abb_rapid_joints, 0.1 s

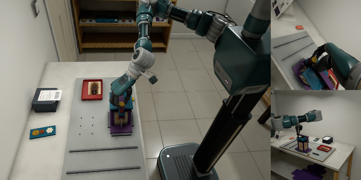R joints 98 40 -109 118 53 -58 73, 510 -25 234, -1 1 -100, 94 34 -1, 18, tips 15 30 124, 24 63 125, 6 63 125, -10 42 57, -22 41 52. Torso joints 785. Base. Camera 609 552 916, -18 -68 -71, -98 20 6
MoveAbsJ [98.0,40.4,-109.4,118.5,52.8,-57.9,72.7], vmax, fine, tool0;
g_MoveTo 17.9;
Set_thumb [14.9,30.4,123.8];
Set_index [24.1,63.1,125.2];
Set_middle [5.9,63.5,124.8];
Set_ring [-9.8,41.7,56.9];
Set_little [-21.5,40.5,51.9];
Set_torso [784.6];
Set_base [0.0,0.0,0.0];

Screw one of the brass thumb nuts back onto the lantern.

MoveAbsJ [97.4,31.7,-107.1,117.6,52.7,-80.6,102.7], vmax, fine, tool0;
g_MoveTo 3.2;
Set_thumb [16.9,43.4,119.8];
Set_index [22.1,55.1,123.2];
Set_middle [5.9,55.5,121.8];
Set_ring [-9.8,42.7,55.9];
Set_little [-21.2,40.7,51.6];
Set_torso [779.4];
